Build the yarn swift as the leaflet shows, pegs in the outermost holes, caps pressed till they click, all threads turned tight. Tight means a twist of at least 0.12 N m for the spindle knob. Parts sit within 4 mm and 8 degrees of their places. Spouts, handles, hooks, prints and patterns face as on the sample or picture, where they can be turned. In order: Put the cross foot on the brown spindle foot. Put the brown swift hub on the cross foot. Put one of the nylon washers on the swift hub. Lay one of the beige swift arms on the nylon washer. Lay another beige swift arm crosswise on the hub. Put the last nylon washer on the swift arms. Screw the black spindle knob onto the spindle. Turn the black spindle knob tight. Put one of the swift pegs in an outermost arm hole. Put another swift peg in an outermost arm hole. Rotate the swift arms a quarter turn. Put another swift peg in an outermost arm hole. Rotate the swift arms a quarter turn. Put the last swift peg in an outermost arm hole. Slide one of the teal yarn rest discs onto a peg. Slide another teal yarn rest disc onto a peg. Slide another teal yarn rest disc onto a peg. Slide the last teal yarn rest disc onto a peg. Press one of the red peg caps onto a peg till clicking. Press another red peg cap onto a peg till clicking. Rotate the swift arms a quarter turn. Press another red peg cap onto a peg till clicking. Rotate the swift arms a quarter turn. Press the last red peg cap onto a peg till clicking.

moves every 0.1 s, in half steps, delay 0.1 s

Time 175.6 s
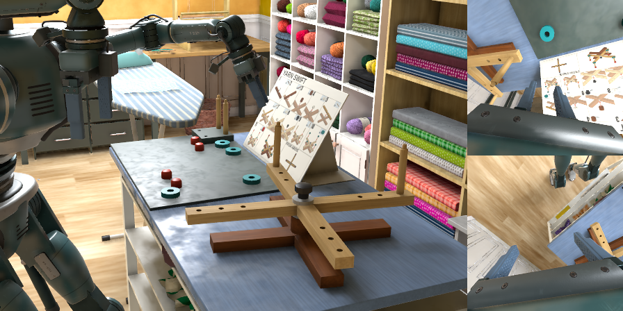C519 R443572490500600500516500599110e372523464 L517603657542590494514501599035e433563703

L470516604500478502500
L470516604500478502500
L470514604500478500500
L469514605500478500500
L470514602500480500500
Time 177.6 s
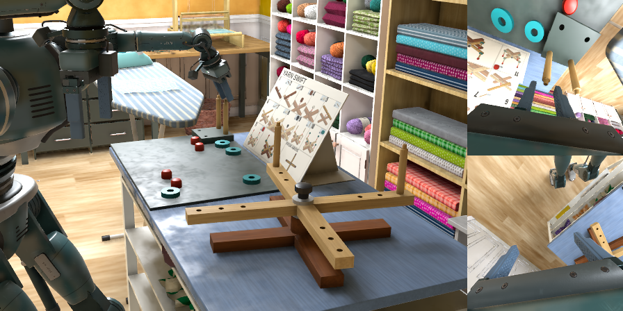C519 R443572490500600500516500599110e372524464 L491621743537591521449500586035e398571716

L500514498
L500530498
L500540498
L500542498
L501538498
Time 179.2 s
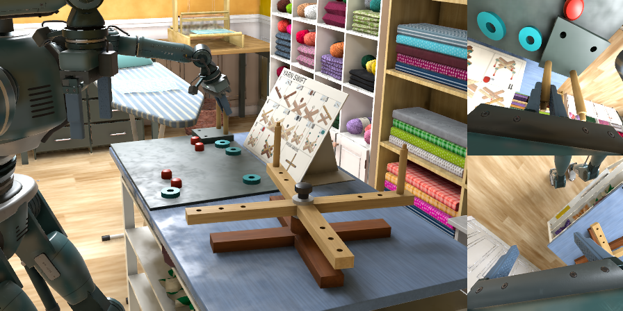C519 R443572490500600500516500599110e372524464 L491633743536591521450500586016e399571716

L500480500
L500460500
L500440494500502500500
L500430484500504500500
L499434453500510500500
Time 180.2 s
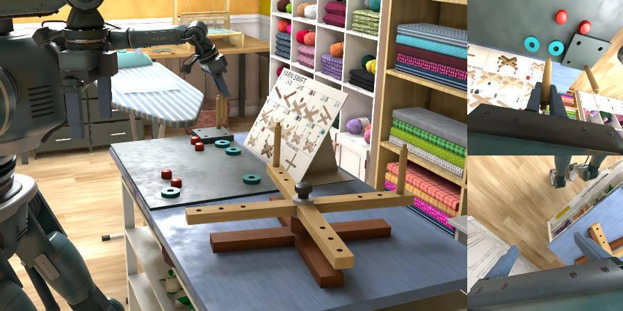C519 R443572490500600500516500599110e372524464 L491612719540590516464499593016e394570717

L494496386498516499500e511504501
L494498386498516500500e521502501
L496496386500516500500
L495496388500516500500
L495496388498516500500
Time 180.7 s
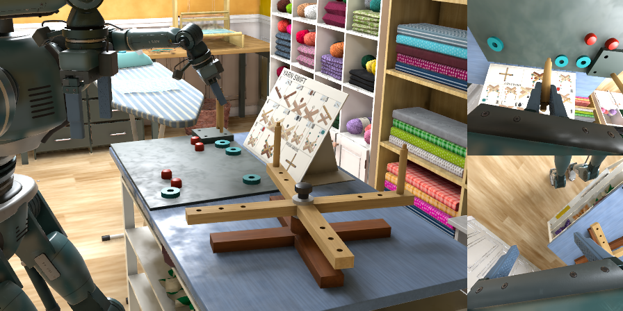C519 R443572490500600500516500599110e372524464 L489611689543590510478500597016e398570716

L495496388498516500500
L494494386500516500500
L495492388500516500500e565494480
L495492388500516500500e572490474
L495494388500514500500e577490468
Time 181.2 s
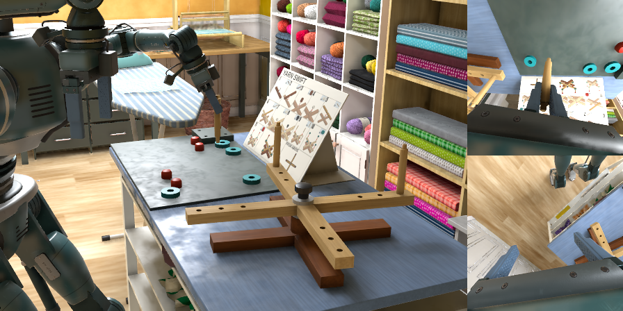C519 R443572490500600500516500599110e372523464 L488609655544590503494500600016e417569711

L495494388500514500500e581490461
L495492388500516500500
L492490386500516500500
L493490388498516499500
L493492388498516499500
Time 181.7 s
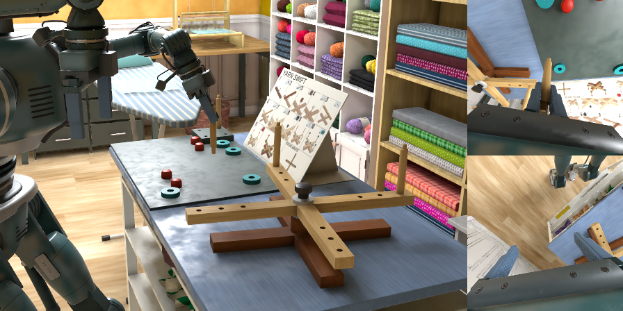C519 R443572490500600500516500599110e372524464 L486607625545589497508500600016e439566698

L495492388500516500500
L495490388500516500500e569482415
L492488386500516498500e561478413
L491490389500516498500
L493490388500516498500
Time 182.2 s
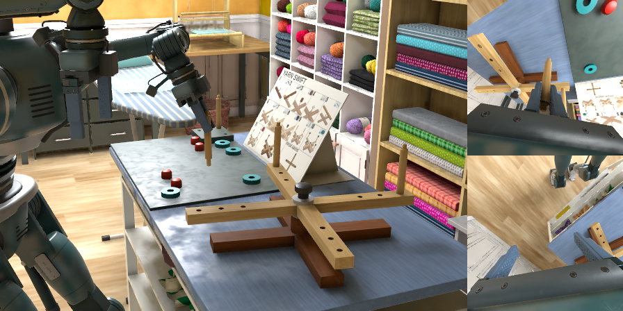C519 R443572490500600500516500599110e372524464 L485604598544589491521499598016e454563680

L493488388500516500500
L493488388500518498500
L492490386500518498500
L491494389501518498500
L491500391501520498500
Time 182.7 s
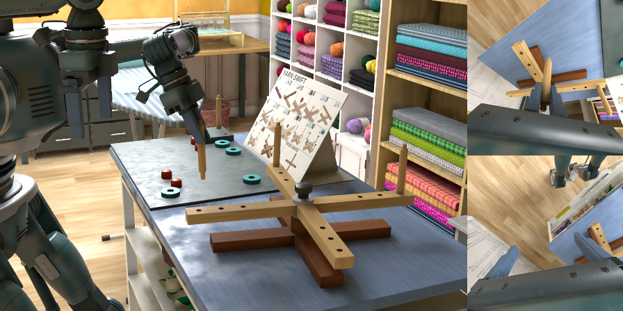C519 R443572490500600500516500599110e372524464 L483602565543589485537498593016e465560647

L492508401501520498500
L495520431501516498500
L497528464500512498500
L499522488
L500508498500502500500
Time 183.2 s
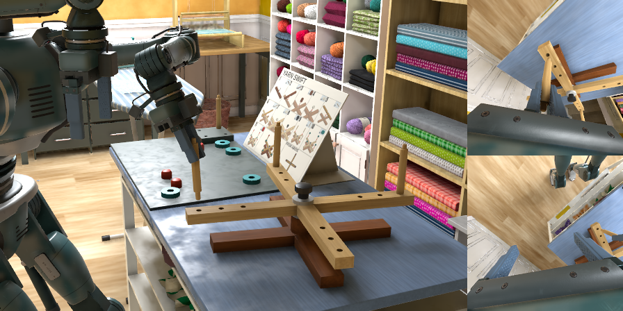C519 R443572490500600500516500599110e372524464 L482606549542588480548497587016e466562634

hold
hold
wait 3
L502498501
hold
hold
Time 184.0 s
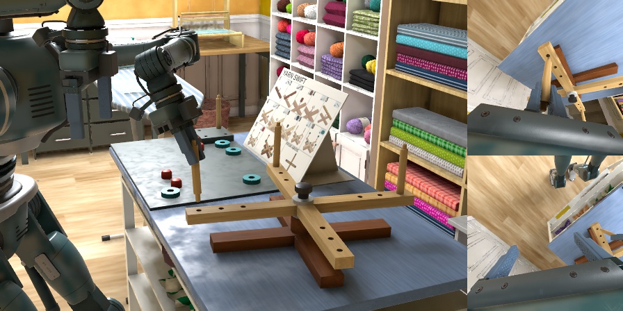C519 R443572490500600500516500599110e372524464 L482606549542589481548496587016e466561634

hold
L502508493
L506514490
L504520493
L501522498
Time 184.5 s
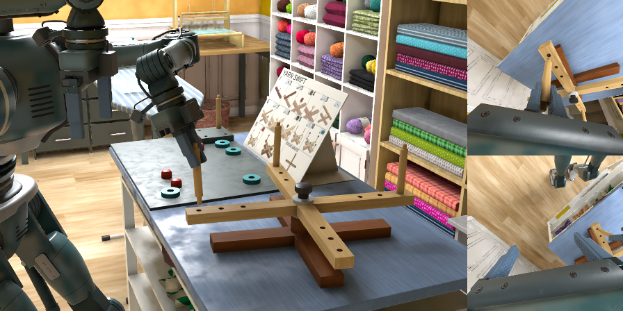C519 R443572490500600500516500599110e372524464 L483608548542589481548496587016e466562633

L498514500
L498504500
L500500500
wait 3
L498502500
L496504501
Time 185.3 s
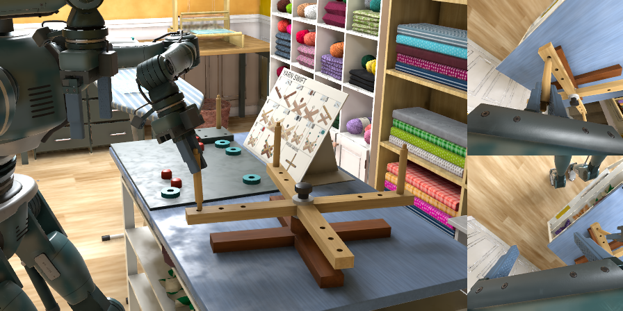C519 R443572490500600500516500599110e372524464 L482611548542589481548496587016e466564633

L500506500
L502506500
L504506499
L504508499
L502510500
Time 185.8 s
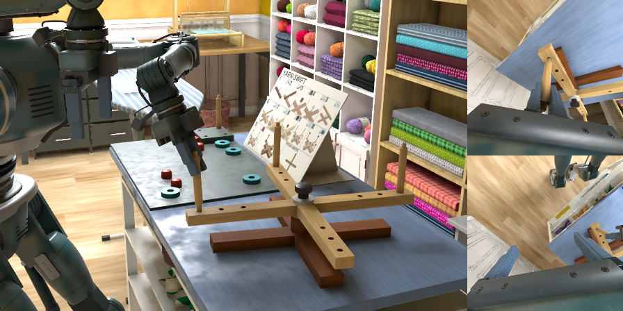C519 R443572490500600500516500599110e372524464 L483612548542589480548496587016e466565633

L498512500501500498500
L499516502
L500520502
L502522501
L502518500
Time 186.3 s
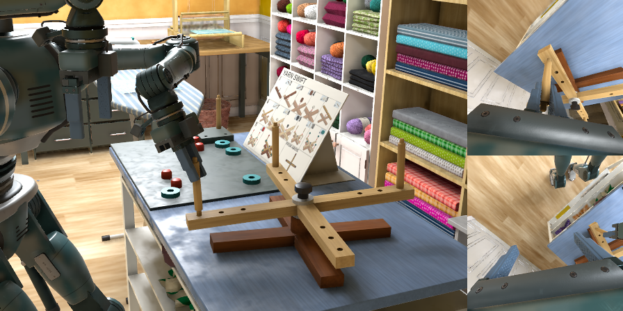C519 R443572490500600500516500599110e372524464 L482616548543588481549496587016e466566633

L504502501499500502500
L507484502500500506500
L511472501499500511500
L511468501497500511500
L506480500
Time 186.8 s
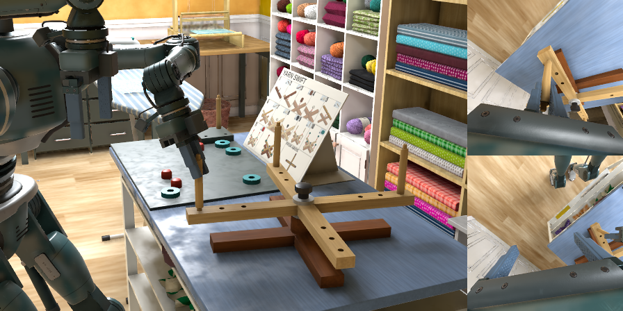C519 R443572490500600500516500599110e372524464 L484612548536591479549501587016e466565634

L502492500
hold
hold
hold
L498510499501500498500
L498518499501500496510
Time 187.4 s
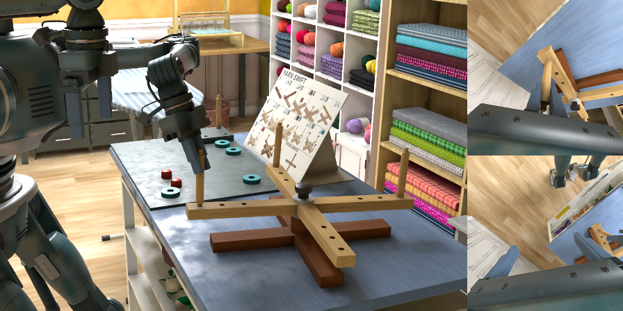C519 R443572490500600500516500599110e372524464 L484612548536591479549501587016e466565634

L498516500501500498508
hold
L498500500500500500500
L498498500
L498488500503500505500
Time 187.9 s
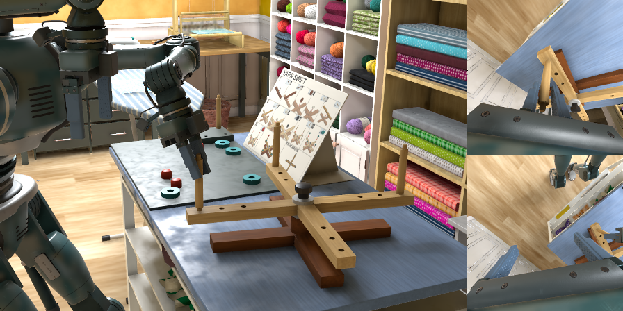C519 R443572490500600500516500599110e372524464 L484614548537591480549500587024e466566634

L498476500507500511500
L498464500508500516500
L497460503509500518500
L497456503511500520500
L495456503511500520500
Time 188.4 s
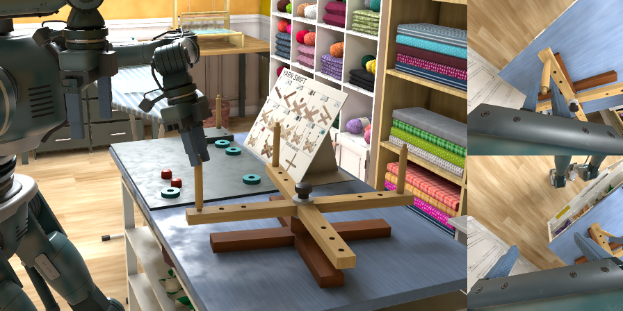C519 R443572490500600500516500599110e372524464 L483606549525596486549500587024e466562631

L494460501508500516500
L496470501507500513500
L499484502
L500494500503500503500
hold
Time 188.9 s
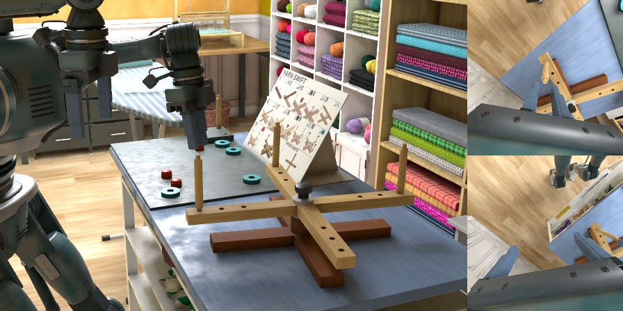C519 R443572490500600500516500599110e372524464 L482598549514599492549500587024e464558626

L500500500500500500476
hold
hold
hold
hold
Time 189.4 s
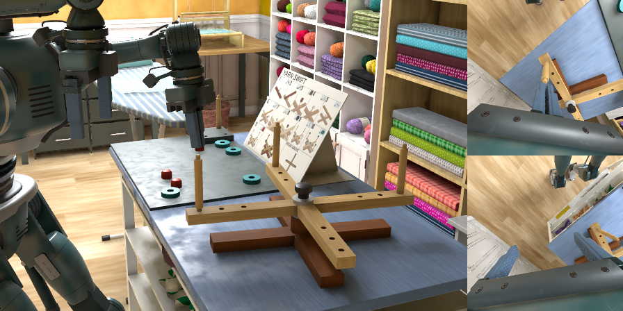C519 R443572490500600500516500599110e372524464 L482598549514599492549500587000e464558626

hold
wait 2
L500510500
L500520498
L495522497501500496500
L491522498500500494500
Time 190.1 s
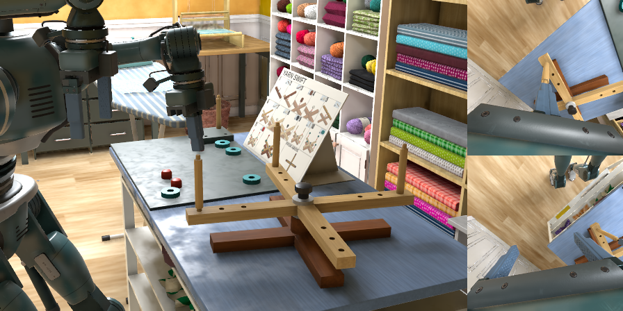C519 R443572490500600500516500599110e372524464 L482601549514599492549500587000e464559626

L491522498500500494500
L494524500500500494500
L496526499502500493500
L496528501
L498532499501500496500
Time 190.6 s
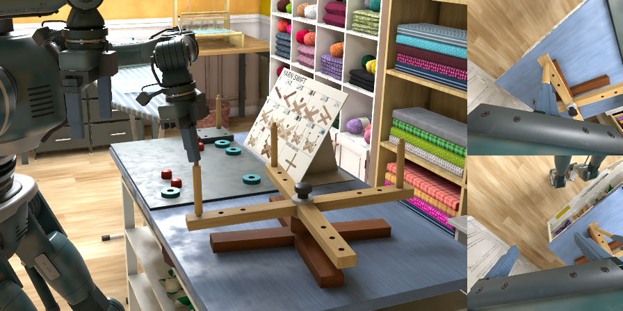C519 R443572490500600500516500599110e372524464 L480606548520598494549496587000e465560626

L500534500501500496500
L498538500
L500544502504500499500
L503544503
hold
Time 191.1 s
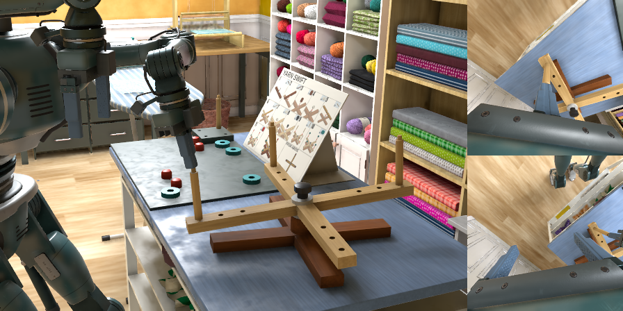C519 R442572490500600500516500599110e372524464 L478609548525597493548494587000e465562626

hold
hold
L510524506501498506500
L512508505502498510500
L512496505502500510500
L511486503500500510500
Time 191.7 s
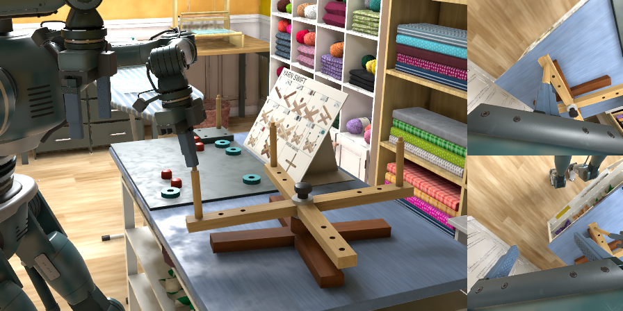C519 R442572490500600500516500599110e372524464 L479608548521597494548495587000e465561626

L511482503498500509500
L509482502498500507500
L507486502500500506500
L507488502500500506500
L504490501
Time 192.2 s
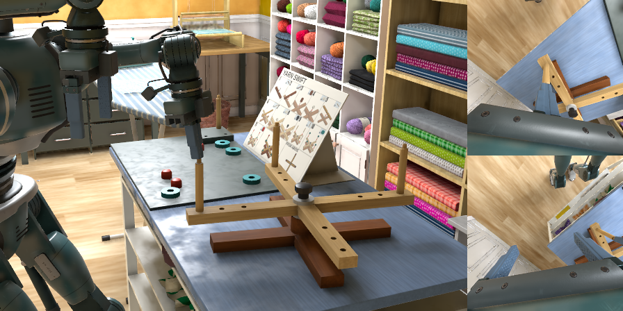C519 R443572490500600500516500599110e372524464 L481604549515599493549499587000e465560627

L502492500498500500531
L500496498500500500500
hold
hold
hold
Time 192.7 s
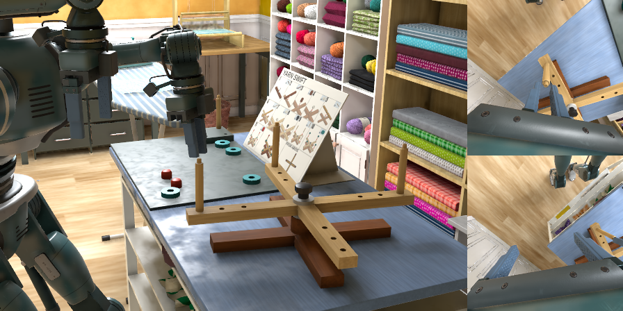C519 R443572490500600500516500599110e372524464 L482603549513599492549500587029e465560626

hold
L500502500500500498500
L502506500497500495500
L502514500494500491500
L502520500493500489500
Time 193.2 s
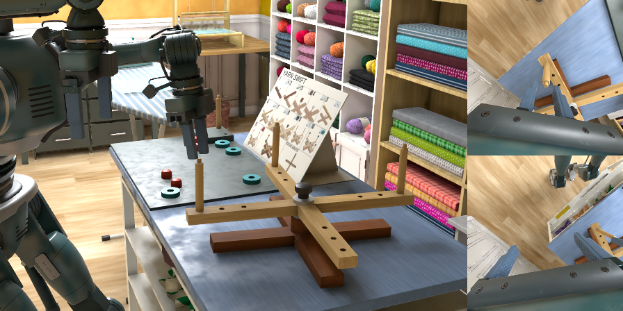C519 R443572490500600500516500599110e372524464 L482603549516598491549500587031e465560627

L503522497493500487500
L506522499492498485500
L504524499492500484500
L503524497492500484500
L503522497492500485500
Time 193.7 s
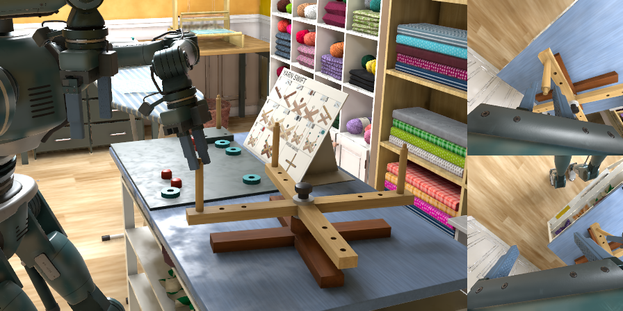C519 R443572490500600500516500599110e372524464 L483610548530594483548500588031e466563632

L501518498493500487500
L502516500496500491500
L502510500497500495500
hold
hold
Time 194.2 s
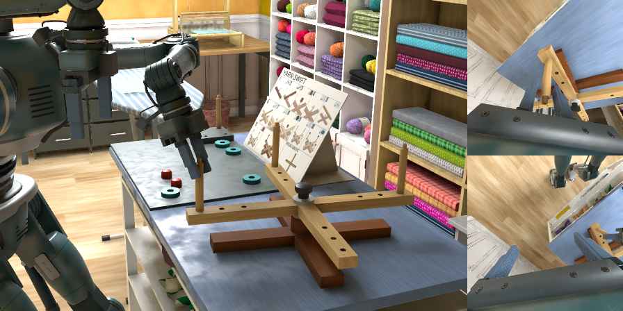C519 R443572490500600500516500599110e372524464 L484613548537591479548500588031e466565634

L500500500500500500469
hold
hold
hold
hold
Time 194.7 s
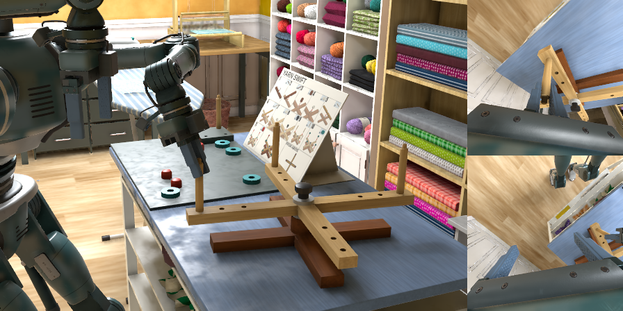C519 R443572490500600500516500599110e372524464 L484613548537590479548500588016e466565634

hold
L497500519
L495500545
L496500573
L498500591
L507500601
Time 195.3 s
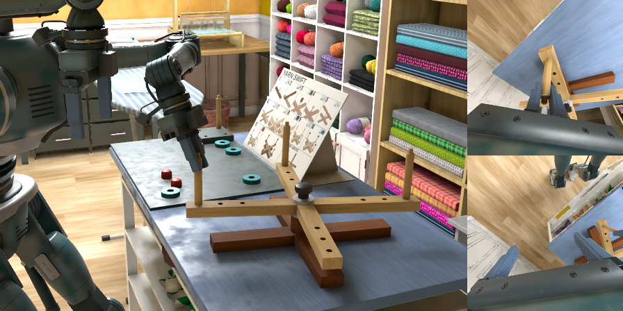C519 R443572490500600500516500599110e372524464 L482613562537591479549501587016e466565648

L516500603
L526500605
L536500602
L547500596
L556500591
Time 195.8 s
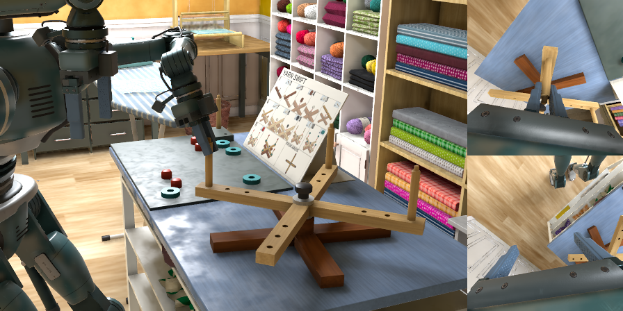C519 R443572490500600500516500599110e372524464 L488613586537591479549500587016e460566669

L567500584
L573500579
L582498570
L586500563
L585500551
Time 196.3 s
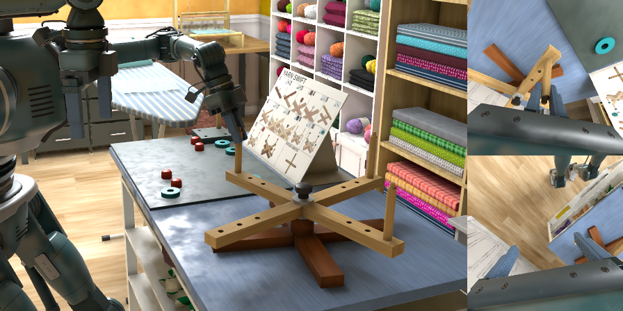C519 R443572490500600500516500599110e372524464 L508613609536591480549500587016e451568685

L578500538
L566500527
L556498519
L549498513
L542500510500500498515
